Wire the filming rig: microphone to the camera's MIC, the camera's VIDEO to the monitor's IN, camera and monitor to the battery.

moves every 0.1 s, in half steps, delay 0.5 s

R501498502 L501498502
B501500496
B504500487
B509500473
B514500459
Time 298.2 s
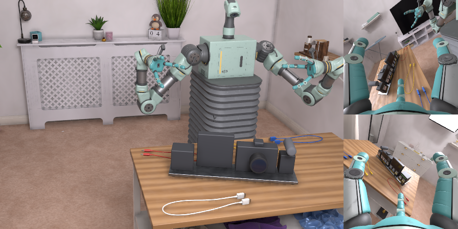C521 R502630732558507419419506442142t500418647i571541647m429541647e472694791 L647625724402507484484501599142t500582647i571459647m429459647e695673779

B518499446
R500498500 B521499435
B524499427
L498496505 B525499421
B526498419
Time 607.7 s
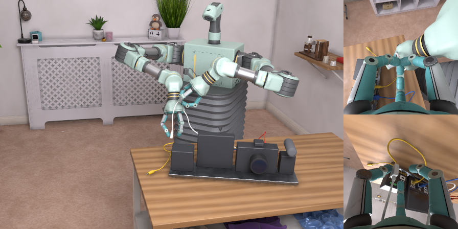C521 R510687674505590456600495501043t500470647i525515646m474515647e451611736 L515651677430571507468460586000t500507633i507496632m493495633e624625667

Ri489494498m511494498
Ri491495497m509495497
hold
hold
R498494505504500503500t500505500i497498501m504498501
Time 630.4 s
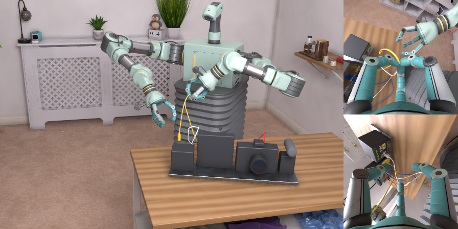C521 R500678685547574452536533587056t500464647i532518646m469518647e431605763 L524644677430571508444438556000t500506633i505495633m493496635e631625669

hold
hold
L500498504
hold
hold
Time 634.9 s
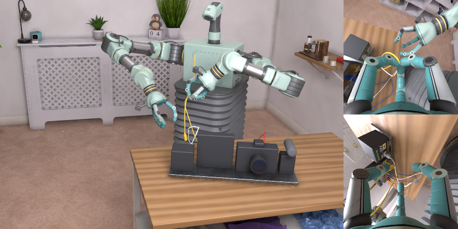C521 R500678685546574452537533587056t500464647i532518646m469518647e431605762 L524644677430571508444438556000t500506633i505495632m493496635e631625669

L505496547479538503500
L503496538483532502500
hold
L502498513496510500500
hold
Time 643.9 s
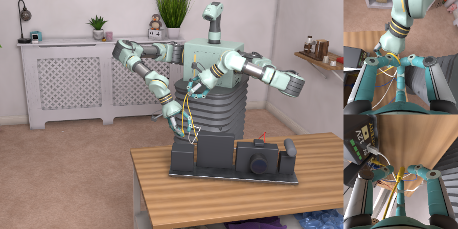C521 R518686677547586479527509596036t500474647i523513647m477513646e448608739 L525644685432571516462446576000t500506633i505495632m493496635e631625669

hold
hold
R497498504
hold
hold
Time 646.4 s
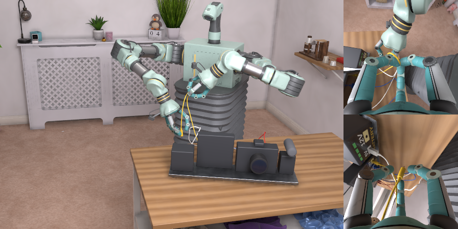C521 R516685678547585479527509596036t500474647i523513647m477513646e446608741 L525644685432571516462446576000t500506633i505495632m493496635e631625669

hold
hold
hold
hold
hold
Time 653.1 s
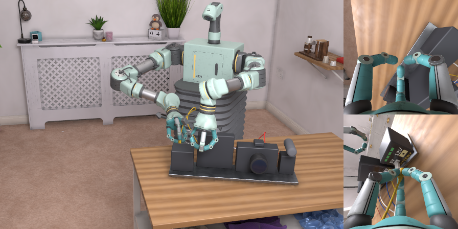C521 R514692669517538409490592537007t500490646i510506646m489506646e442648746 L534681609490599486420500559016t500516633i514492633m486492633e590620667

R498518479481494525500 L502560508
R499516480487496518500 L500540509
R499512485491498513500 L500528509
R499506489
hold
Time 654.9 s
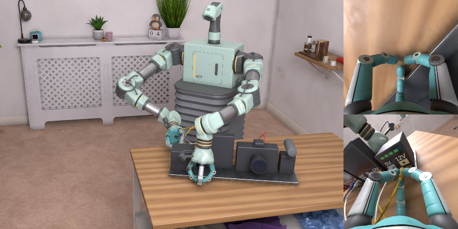C521 R514699662513517402452588509007t500490646i510506646m489506646e449655742 L534711610493599485419503558016t500516633i514492633m486492633e587638668

R497500481488504504500 L502496508t500495500i495503500m504503500
R499500485 L503496510t500495500i495503500m504503500
R501500488 L503496510t500495500i495503500m505502500
R499498489497500499500 L501496511t500495500m505502500
R500498491 L501496511t500497498i496502497m504502497
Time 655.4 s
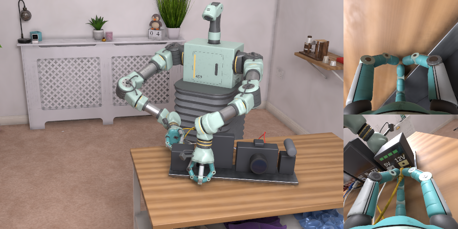C521 R513699660513514402452587506007t500490646i510506646m489506646e450656742 L534711610493599484419503558008t500512633i510494633m489494633e588638668

R498496492 Lt500496497i495503496m505503496
R498496492 L500496509i494504496
R499496494 L502498508
hold
hold
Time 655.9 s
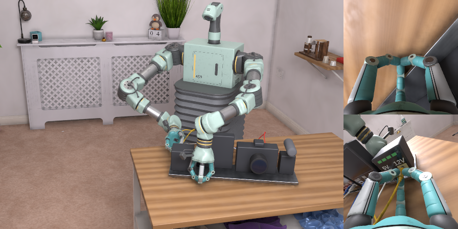C521 R513699657511511401451587504007t500490646i510506646m489506646e452658741 L534711611493599484419503558000t500507634i506496635m493496634e590638668

hold
hold
Lt500497498i495503496
Lm503504497
Li496503496
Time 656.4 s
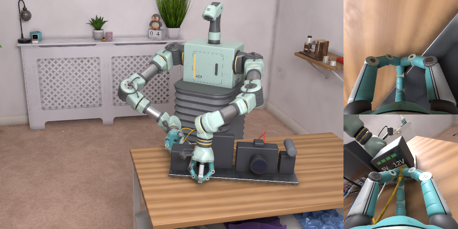C521 R513699656512511401451587504007t500490646i510506646m489506646e452658741 L534711612493598484419503559000t500507633i506496634m494495633e590637668

Rt500516491i480488486m520489487
R500496496i479487485m522488486 L499498507
R500496491t500517490i478487484m522488485 L501498511
R498496483 L501498515
R497496479 L501498520t500495497i493505495m505505496
R497496477 L501500520t500491493i487508489m510508490
R497496477 L501502520t500488490i483511484m515511485
L500504518
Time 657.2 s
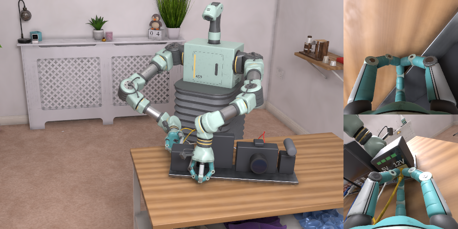C521 R513699655512511401451587504007t500490646i510506646m489506646e452658741 L534711612493598484419503559000t500507633i506496634m494495633e590637668

Li482510485
Lm513512487
hold
hold
hold
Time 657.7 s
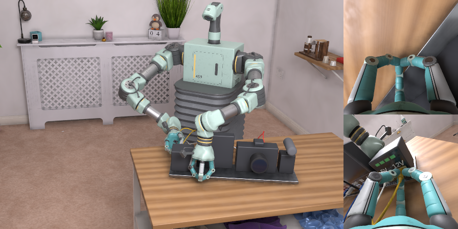C521 R513700653512511401451587504007t500490645i510506646m489506645e453657740 L535710614492598484419504559000t500505632i507497633m497494632e593637667

R501494493 L496506504
R502494499 L496506496
R503494501 L494506487
L496506482
Lt500488491
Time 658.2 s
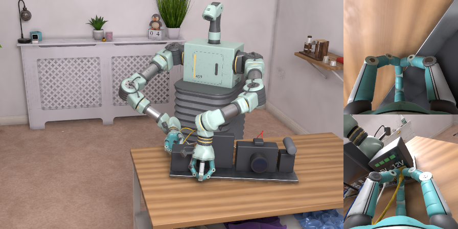C521 R512700653512511401451587504007t500490645i510506646m489506645e453657740 L535710614493598484419504559000t500505632i507497633m497493632e593637667

hold
Lt500488491
hold
hold
hold
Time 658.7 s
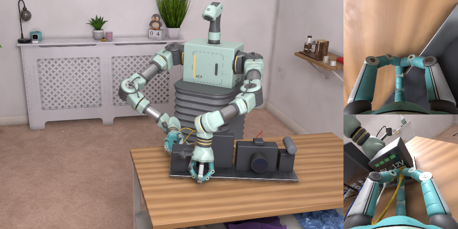C521 R512700652511511401451587504007t500490645i510506646m489507645e453657740 L534711611493599485419503559000t500506632i506497633m496494632e589638668

Rt500512494i483490489m517490490 L503482501t500490493i485508488m512510489
R501494502503500501500t500504498i494496497m506496497 L502464499t500499496i494504493m503505494
R501494502504500500500t500499500i501500500m499500500 L502440499t500516501i511494500m486496500
R501494502506500499500t500498500i501501500m498501500e500480491 L500420500t500523502i523487502m475489502
R500494504506500499500t500497500i502501500m498501500 L502402499t500525503i523486503m476488504
R499494507509500500500t500496500i503501500m497501500 L501386497
R498494514509500500500t500487501i511506500m489506500 L501376497
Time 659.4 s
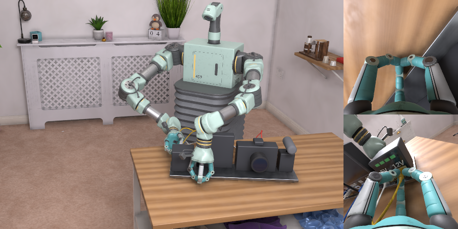C521 R512700653511511401451587504007t500490645i511507646m489507646e453657740 L534710611493599484419503558000t500506633i506497633m496494633e589637668

R495494525512500501500t500479501i517509500m482510500 L501372497m498498500
R488488539511500499500t500474501i522512500m478513500 L501370502m500499500
R478482555509500500500t500480500i518510500 L502370508498500501500
R464474571509500500500i511506500m491505500 L501370520496500502500t500499500i499500500m501500500
R454464583 L505372533495500503500
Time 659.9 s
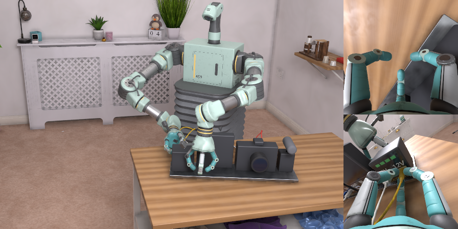C521 R512699653511515402451587508016t500485646i514509647m485509646e452653739 L534694610493598484419503558051t500534635i529484635m471484635e590626667

R445456587509500500500 L512384556491500504500e560438504
R442450587511500499500 L520398577487500506500e589450503
R448450575513500500500 L529422599482500509500e608462502
R457450562515500499500 L536440614480500510500
R468452547520500499500 L544458630477500512500
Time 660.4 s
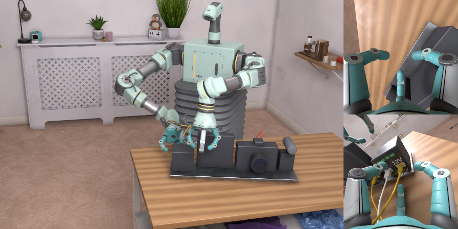C521 R509697662511522403451586513071t500456647i538522647m462522646e444649745 L534669610492598483419503558053t500534635i530483635m470483635e592611668

R474454537524500499500 L549470643477500512500
R479454530527500500500e483400515 L552478655473500513500
R481452529529500499500 L556480662473500513500
R483454529527500500500 L554484659473500513500
R482456527526500498500 L552484646477500512500
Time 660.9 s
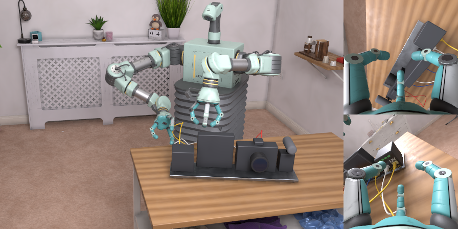C521 R498688677511529405452585520073t500455647i539522647m462522647e433638756 L538652626487596473419505558052t500534635i530483635m471483635e613602669

R485464523521500498500 L543488624480502510500
R487470518517500498500 L535490599484502508500
R493480512513500498500 L523494569489500505500
R497488508 L513496540
hold
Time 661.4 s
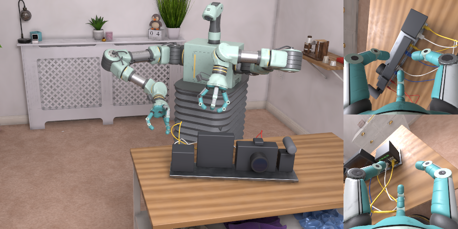C521 R494680683512545412452580535073t500455647i539522647m462522647e430619760 L548648655479587456418509556052t500534635i530483635m471483635e631599673

hold
hold
hold
hold
hold
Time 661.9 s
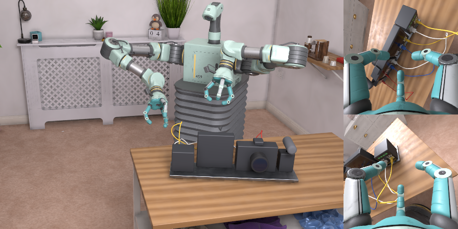C521 R492676686512554417453577543073t500455647i539522647m462522647e430610763 L554646670475582448417510555052t500534635i530483635m471483635e633596675

L500498500
hold
hold
hold
hold
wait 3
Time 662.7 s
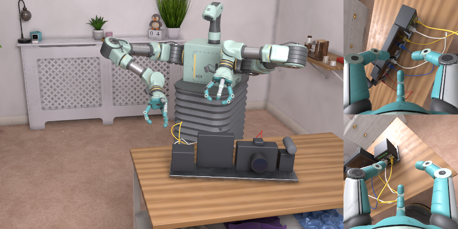C521 R492676686513554417453577543073t500455647i539522647m462522647e430610762 L554646670475582448417510555052t500534635i530483635m471483635e633596675

hold
hold
hold
hold
hold
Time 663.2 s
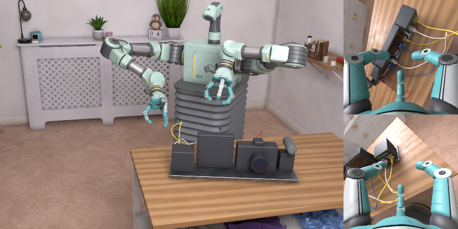C521 R492676686513554417453577543073t500455647i539522647m462522647e430610762 L554646670475582448417510555052t500534635i530483635m471483635e633596675

hold
hold
hold
hold
hold
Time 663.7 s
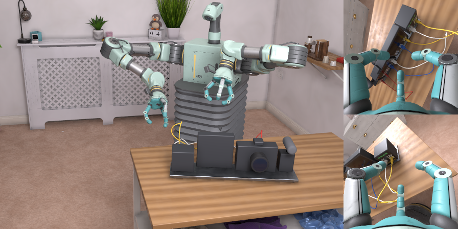C521 R492676686513554417453577543073t500455647i539522647m462522647e430610762 L554646670475582448417510555052t500534635i530483635m471483635e633596675

done
